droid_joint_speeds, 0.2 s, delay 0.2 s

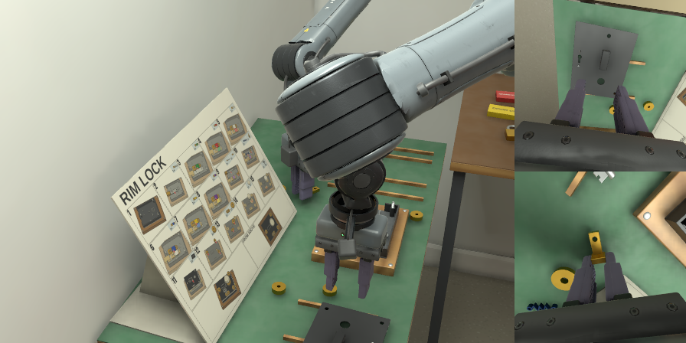R joints 67 24 -108 84 -61 -18 98, 430 -122 30, 0 0 -100, -77 63 0, 17. L joints 83 59 -124 133 -61 -29 63, 256 266 132, 0 0 -100, 100 -7 0, 40. Torso joints 593. Base. Camera 124 1078 826, 27 -81 -52, -95 -31 -2

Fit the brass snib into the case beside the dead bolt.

[0.25, 0.11, -0.12, 0.50, -0.08, 0.03, -1.10, 1.00, 0.00, 0.01, 0.00, 0.00, 0.00, 0.00, 0.00, 0.58, 0.000, 0.000, 0.000, 0.00]
